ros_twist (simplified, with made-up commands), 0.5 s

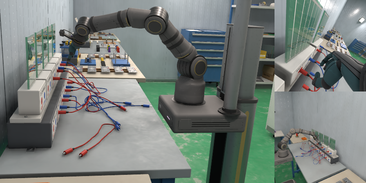R 597 -192 186, 35 -5 -93, -4 -100 4, 12, tips 14 22 91, 14 57 91, 5 36 62. Base. Camera 502 1276 439, -16 -95 -26, -99 15 5

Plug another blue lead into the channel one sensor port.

twist: {linear: {x: 0.000, y: -0.005, z: -0.001}, angular: {x: 0.01, y: 0.00, z: 0.00}}
gripper: {position: 0.012}
thumb: {thumb_x: 0.000, thumb_y: 0.000, thumb_z: 0.000}
index: {index_x: 0.000, index_y: 0.000, index_z: 0.000}
middle: {middle_x: 0.000, middle_y: 0.000, middle_z: 0.002}
cmd_vel: {linear: {x: 0.000, y: 0.030}, angular: {z: 0.000}}
